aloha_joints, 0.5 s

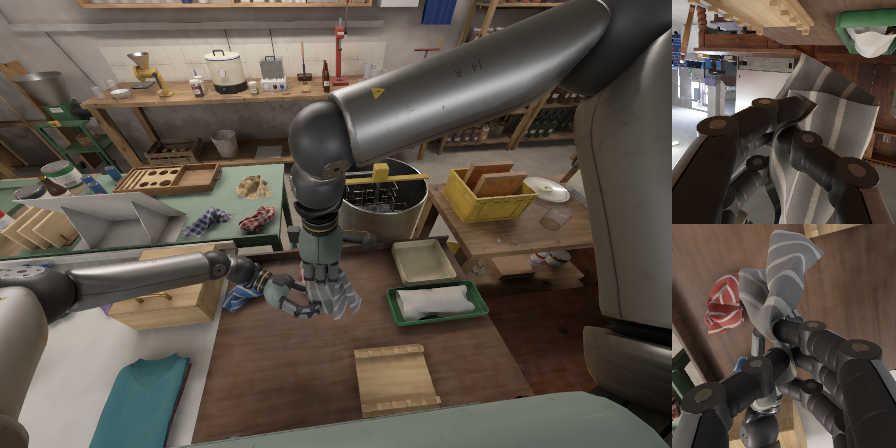R joints 124 14 -106 120 -67 25 27, 393 -10 363, 0 0 -100, -99 17 0, 0, tips 0 -5 143, 23 2 145, 0 12 148, -23 0 144. L joints 69 41 -111 90 -21 53 -55, 401 20 172, -43 -87 -26, 90 -44 -1, 0, tips 0 4 146, 23 4 144, 0 -12 149, -23 0 144. Torso joints 853. Base. Camera 136 -8 780, 68 -8 -73, -11 -99 0
[1.207, 0.716, -1.929, 1.563, -0.362, 0.933, -0.960, 0.00, 0.000, 0.004, 0.146, 0.023, 0.004, 0.144, 0.000, -0.012, 0.149, -0.023, 0.000, 0.144, 2.168, 0.243, -1.844, 2.102, -1.163, 0.432, 0.469, 0.00, 0.000, -0.005, 0.143, 0.023, 0.002, 0.145, 0.000, 0.012, 0.148, -0.023, 0.000, 0.144, 0.853, 0.000, 0.000, 0.000]

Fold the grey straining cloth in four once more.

[1.315, 0.886, -1.930, 1.793, -0.434, 0.709, -0.910, 0.00, 0.000, -0.009, 0.140, 0.023, 0.004, 0.144, 0.000, 0.001, 0.144, -0.023, 0.001, 0.144, 2.143, 0.316, -1.845, 2.152, -1.118, 0.377, 0.435, 0.00, 0.000, 0.001, 0.140, 0.023, 0.002, 0.145, 0.000, 0.002, 0.144, -0.023, 0.000, 0.144, 0.853, 0.000, 0.000, 0.000]
